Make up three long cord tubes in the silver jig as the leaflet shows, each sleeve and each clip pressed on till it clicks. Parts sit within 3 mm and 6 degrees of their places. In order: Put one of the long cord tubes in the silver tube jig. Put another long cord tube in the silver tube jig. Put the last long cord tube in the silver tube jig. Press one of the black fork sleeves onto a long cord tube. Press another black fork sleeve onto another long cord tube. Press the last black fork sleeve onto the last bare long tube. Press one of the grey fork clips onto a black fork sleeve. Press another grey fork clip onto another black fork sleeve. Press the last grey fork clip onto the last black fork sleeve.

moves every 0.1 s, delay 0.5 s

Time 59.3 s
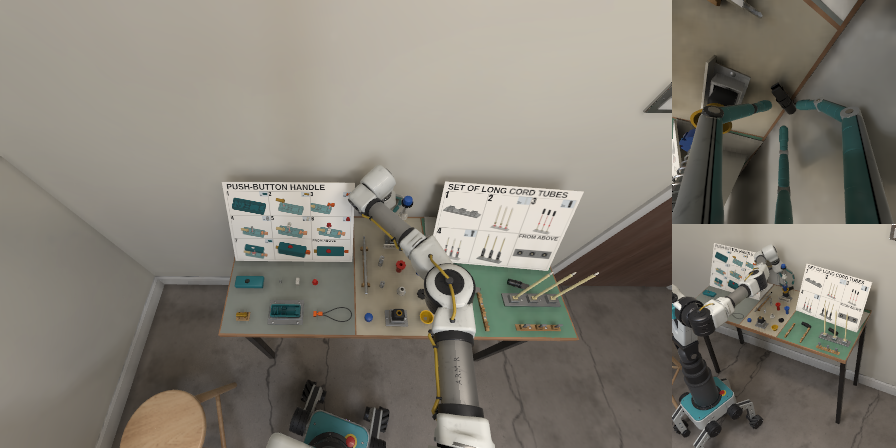C558 R547740411524594524501475597043t500472700i524514700m476514700e558660306

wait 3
R500506499500499500500
R501513500
R502518501
R502519501500499500500
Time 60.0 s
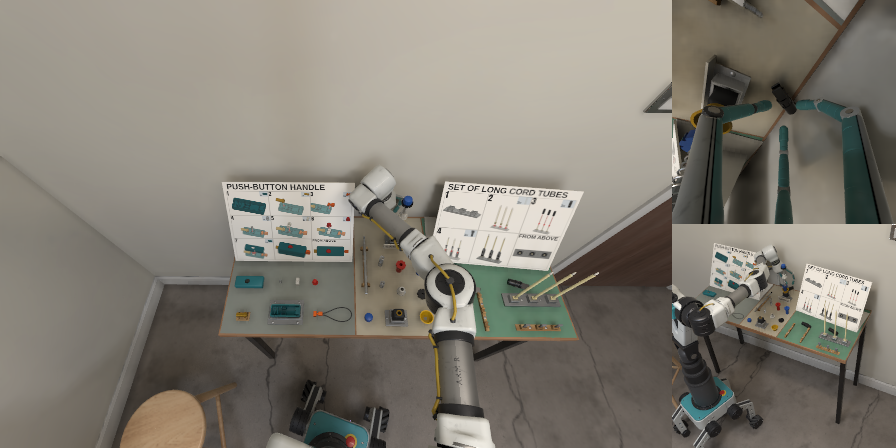C558 R547740411524594524501475597043t500472700i524514700m476514700e559660306

R501516501
R501513500
hold
R500503499500500500500
hold
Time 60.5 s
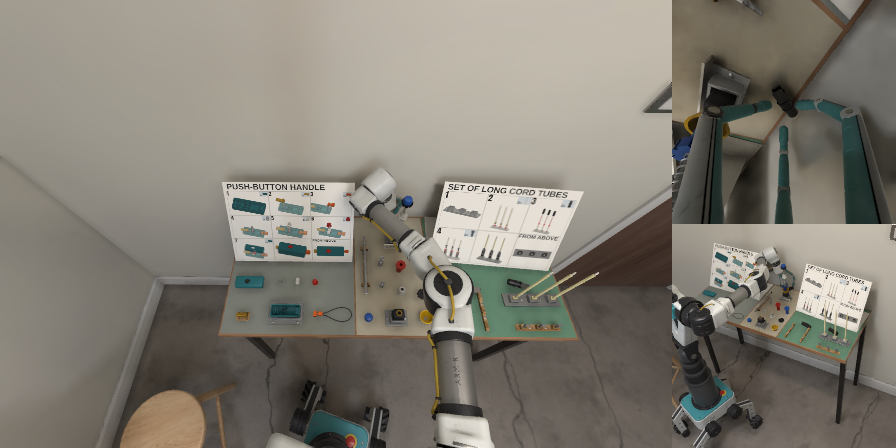C558 R548745412524594524501475597043t500472700i524514700m476514700e557663306

Rt500504500i497498500m503499500
Rt500506500i495497500m505498500
Rt500506500i495497500m505497500
Rt500506500i495497500m505497500
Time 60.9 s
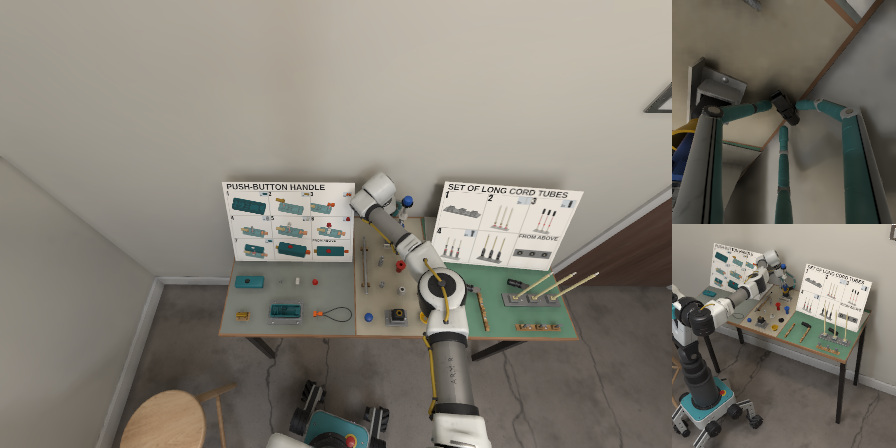C558 R548749412524594524500475597043t500472700i524514700m476514700e556666306

Rt500506500i495497500m505497500
Rt500506500i499500500m505497500
Rt500503499i495497498m503498499
Rt500506497i489493496m508496497
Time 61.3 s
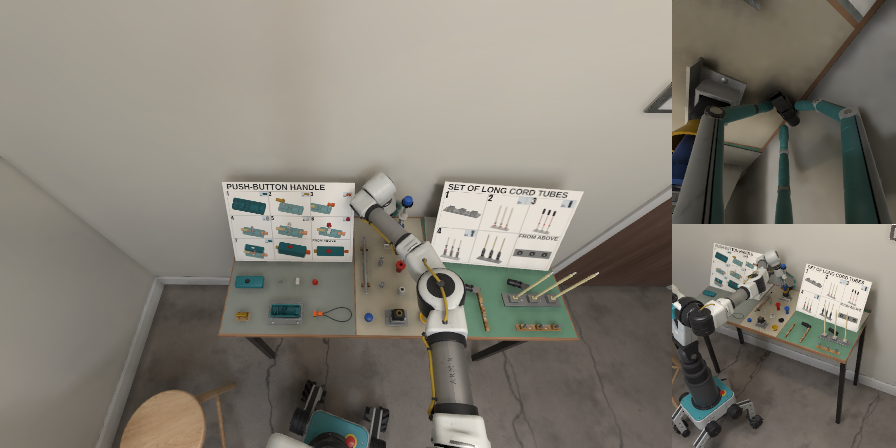C558 R548749412524594524500475597036t500476700i521512700m478513700e556666306

R499499499t500510496i484490494m512494495
Rt500511496i484490494m513495495
R499498498m511497496
R499495496i486490495m511500497
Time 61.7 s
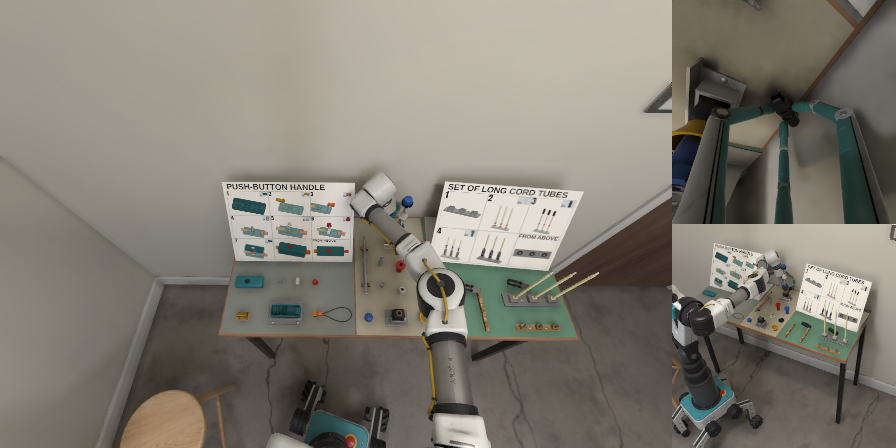C558 R548749412524594524500475597026t500482700i518511700m483509700e556666306

R499491493
R499487492i486489495
R499483491e512488499
R498481493e508487499
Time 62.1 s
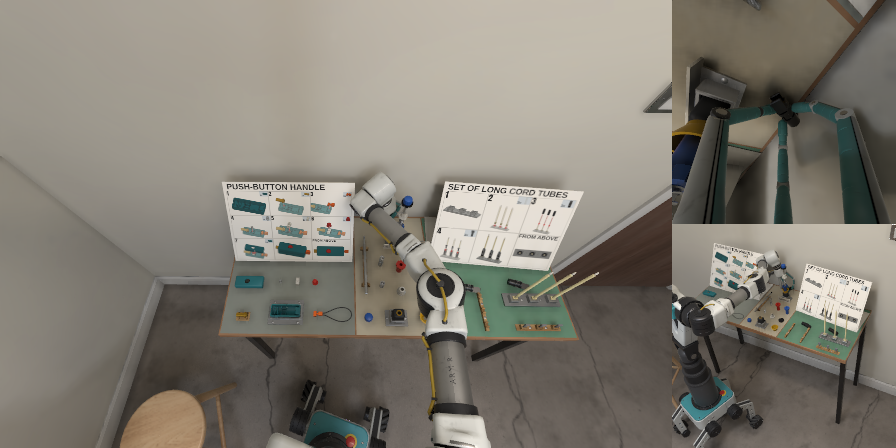C558 R548749412524594524500475597022t500483699i517510699m486506698e556666306

R498480494
R497484496
Rt500507498i484488493m509500498
hold
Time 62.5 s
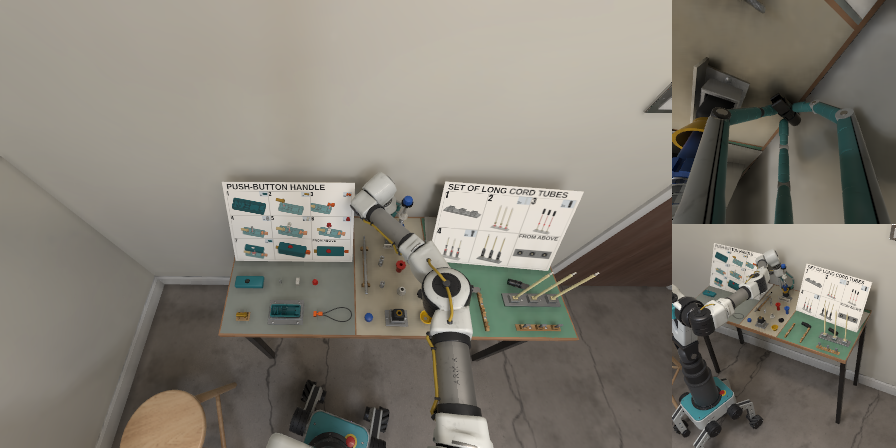C558 R548747411524594524500475597021t500485698i518511700m487507698e559664306

hold
hold
R497488497499498499500t501504499i487492495m502502500
R495478495498497498500
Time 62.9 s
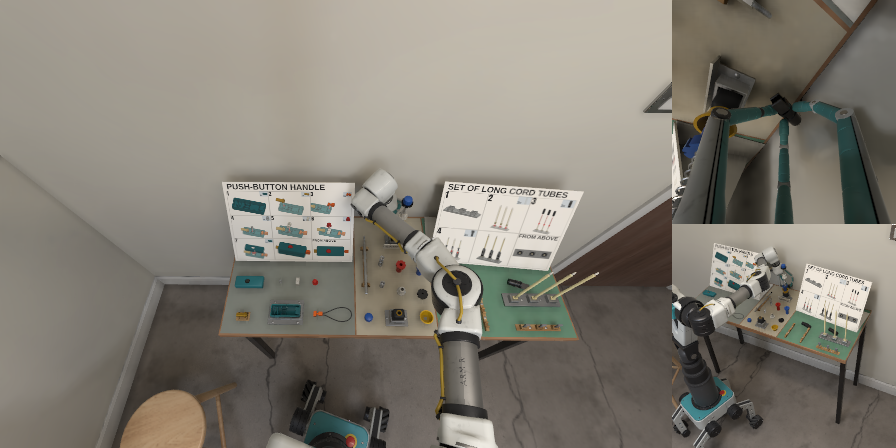C558 R548742410524594524500475597021t500485698i518510700m488507698e563660306

R494468493497495497500i486491495
R492463492496494497500i485489494
R492460490496493497500
R491456489495492497500e496475499
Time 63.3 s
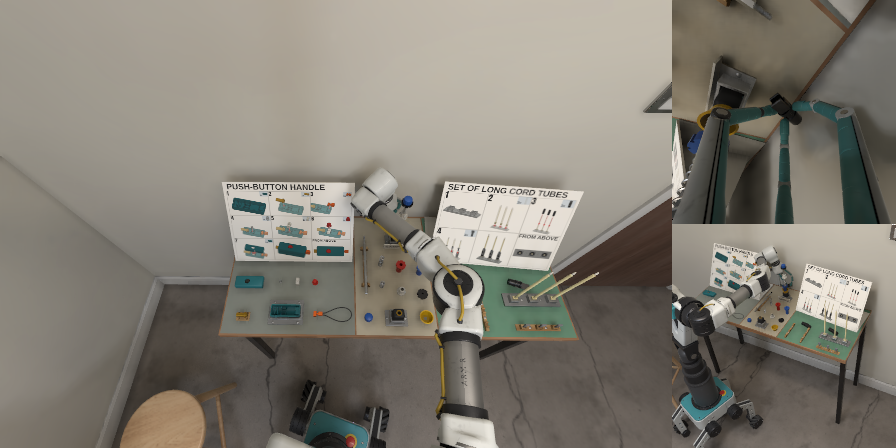C558 R548741409524594524500475597021t500485698i519510700m488508698e563659306

R490453487495492497500e496473499
R489450486495491497500e496471498
R489449484495490498500e499471497
R490447483494490498500
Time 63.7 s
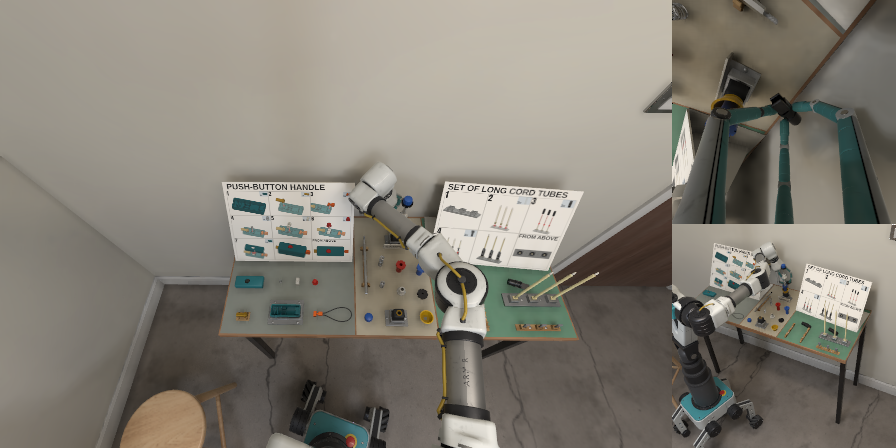C558 R546733408525594523495478597022t500485698i519510700m487508698e563655306

R490446481494489498500
R491445479494488498500
R493445478494487498500
R496444476494486498500
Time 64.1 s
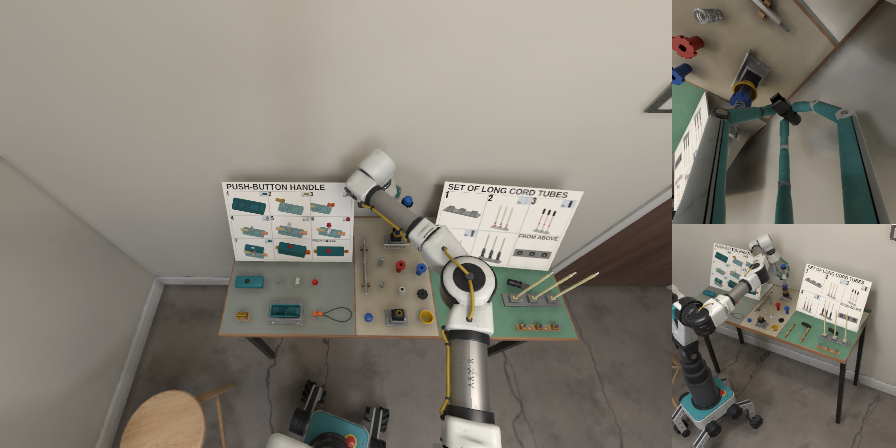C558 R543717404526594520484483597022t500484698i519510700m487508698e564643304

R500446475493485498500e507470489
R504448473492483498500
R513452473491481497500
R522458472490480496500
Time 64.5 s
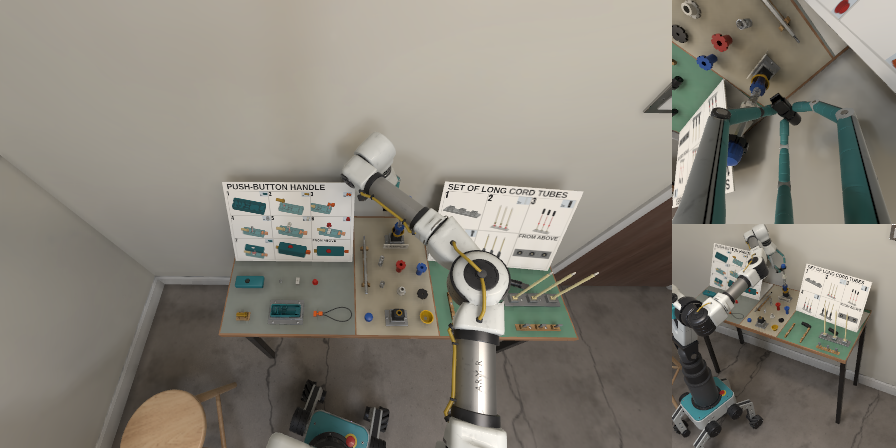C558 R541703399525595518473489596022t500484698i519510700m487508698e565637303

R533469475490479494500
R541478477490479492500
R548488480490480490500i486490495m504502499e526495487
R553496483490481489500e526497487
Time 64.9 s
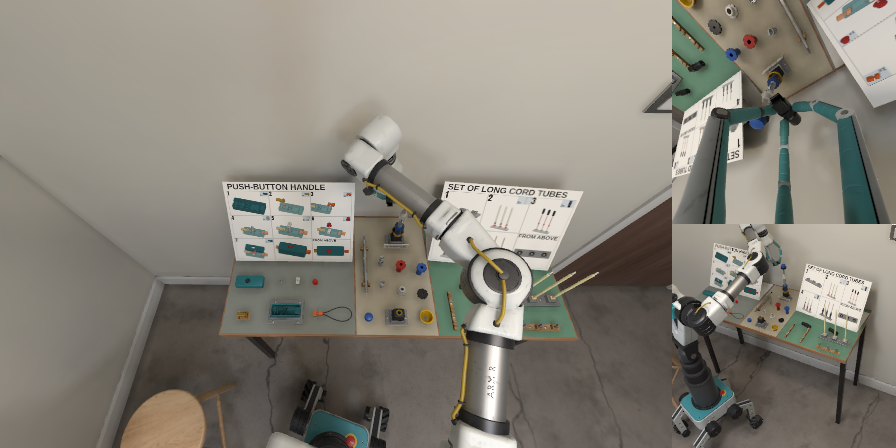C558 R541684391525596515455497589022t500484698i519510700m487508698e570625299

R556503485490482488500e525498488
R558508486490483487500e523494486
R561512486490484486500e523495486
R564515486489484485500e525501486
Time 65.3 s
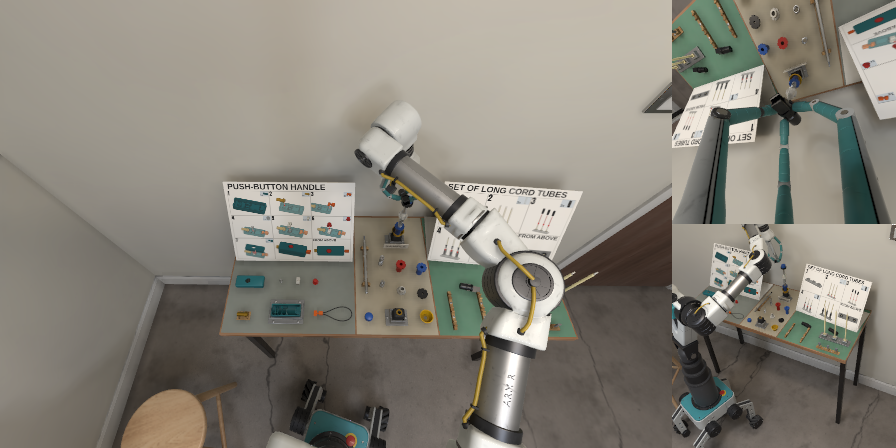C558 R550675384527596512438508578022t500484698i519510700m487508698e576622296

R566517486489485484500e527506486
R566518485489485483500e527507486
R566518483489485483500
R565517482488486483500
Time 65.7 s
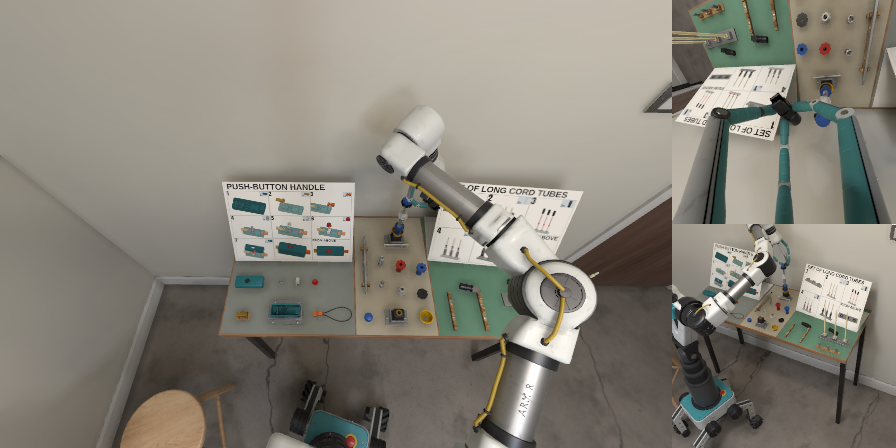C558 R569675378537593508426524562022t500485698i519510700m487508698e584619291

R564517480487486483500
R563516478487486482500e526509484
R561514476486487482500e525506481
R560511473486487483500e525505480
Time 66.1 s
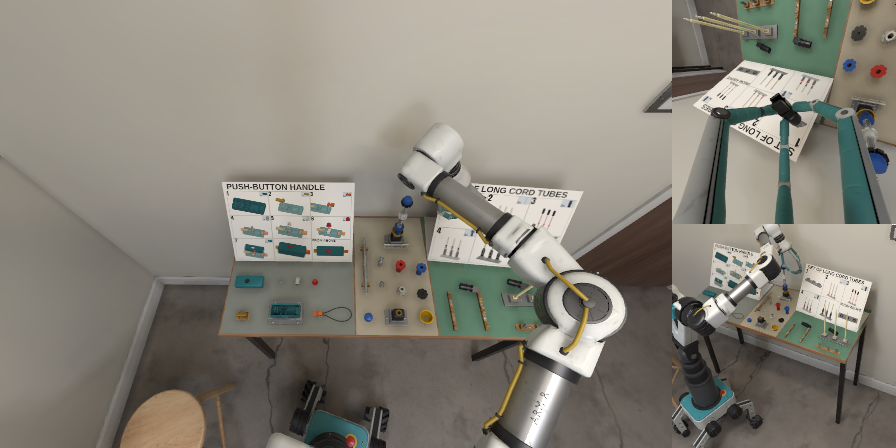C558 R590679374551586505422543545022t500485698i519510700m487508698e592619286

R557508471485488484500e527510479
R555506468484488484500e529509474
R552503464483488484500e528508473
R550500462483488485500e527503469
